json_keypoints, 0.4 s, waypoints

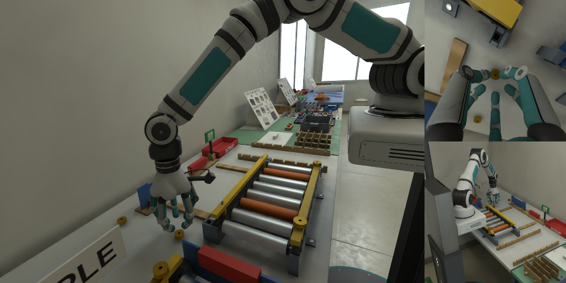R 533 407 59, 0 0 -100, 43 90 0, 38, tips 0 -27 147, 26 -9 147, 16 22 146, -15 22 147, -26 -9 147. Base. Camera 191 740 421, 51 -80 -31, -85 -51 -8
{"arm": {"points": [533.5, 407.7, 178.8, 520.7, 381.4, 58.9, 545.3, 433.5, 58.7], "thumb": [0.0, -27.0, 146.6], "index": [26.0, -8.9, 146.6], "middle": [15.8, 21.7, 146.4], "ring": [-15.4, 21.7, 146.7], "little": [-26.2, -8.6, 146.7]}, "base": [0.0, 0.0, 0.000]}

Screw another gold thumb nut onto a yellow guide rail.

{"arm": {"points": [532.7, 406.9, 138.0, 520.0, 380.7, 18.0, 544.7, 432.7, 17.9], "thumb": [0.0, -26.7, 145.9], "index": [26.2, -8.8, 146.6], "middle": [15.6, 21.5, 146.3], "ring": [-15.4, 21.6, 146.7], "little": [-26.1, -8.5, 146.8]}}
